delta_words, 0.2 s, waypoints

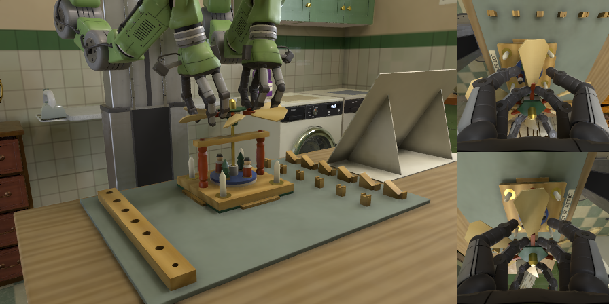R -39 120 770, 22 97 13, -54 0 84, 47, tips 18 -31 146, 18 32 147, -18 15 146, -18 -14 146. L 68 115 834, -6 99 -13, 52 -8 -85, 41, tips 18 28 146, 18 -28 147, -18 -9 145, -18 9 145. Base. Camera 309, 0 25 97, 100 1 0

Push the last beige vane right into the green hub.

R right 2 away 2 tipaway 0 open 1t500499500i500501500m500500500r500499500 L left 8 near 2 tipaway 0 close 1t500501500i500500500m500515493r500485493 B500500500
